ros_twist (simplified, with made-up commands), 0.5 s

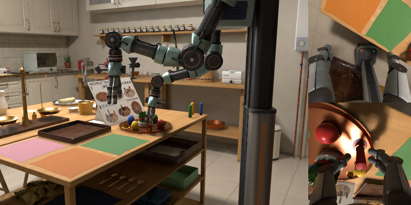R 417 -250 823, 19 -2 -98, 13 99 1, 41, tips 0 -30 146, 12 28 146, -12 28 147. L 511 176 1028, 0 0 -100, 0 -100 0, 126, tips 0 75 145, 12 -74 147, -12 -74 147. Base. Camera 246 1375 1226, 9 -98 -18, -100 -9 0

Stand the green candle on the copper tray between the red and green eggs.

right_twist: {linear: {x: -0.007, y: -0.002, z: 0.093}, angular: {x: 0.00, y: 0.00, z: 0.00}}
right_gripper: {position: 0.041}
right_thumb: {thumb_x: 0.000, thumb_y: 0.000, thumb_z: 0.000}
right_index: {index_x: 0.000, index_y: 0.000, index_z: 0.000}
right_middle: {middle_x: 0.000, middle_y: 0.000, middle_z: 0.000}
left_twist: {linear: {x: 0.000, y: 0.000, z: 0.000}, angular: {x: 0.00, y: 0.00, z: 0.00}}
left_gripper: {position: 0.126}
left_thumb: {thumb_x: 0.000, thumb_y: 0.000, thumb_z: 0.000}
left_index: {index_x: 0.000, index_y: 0.000, index_z: 0.000}
left_middle: {middle_x: 0.000, middle_y: 0.000, middle_z: 0.000}
cmd_vel: {linear: {x: 0.000, y: 0.000}, angular: {z: 0.000}}
